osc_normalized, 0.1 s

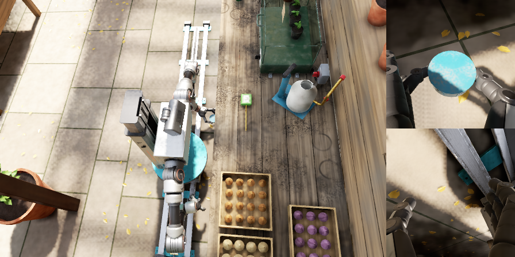R 159 -329 146, 6 27 -96, -81 57 11, 115, tips 0 -67 145, 23 66 147, 0 66 147, -23 66 147. L 236 392 124, 78 -23 -58, -35 -93 -10, 58, tips 0 42 145, 23 -89 140, 0 -33 146, -23 -78 145. Base. Camera 395 -626 2253, -14 39 -91, 99 8 -11

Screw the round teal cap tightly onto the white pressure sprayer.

[0.000, 0.000, 0.000, 0.000, 0.000, 0.000, -0.84, 0.000, 0.000, 0.000, 0.000, 0.000, 0.000, 0.000, 0.000, 0.000, 0.000, 0.000, 0.000, 0.022, -0.009, -0.063, -0.002, -0.012, -0.116, 0.32, 0.000, 0.000, 0.000, 0.000, 0.000, 0.000, 0.000, 0.000, 0.000, 0.000, 0.000, 0.000, 0.000, 0.000, 0.000]
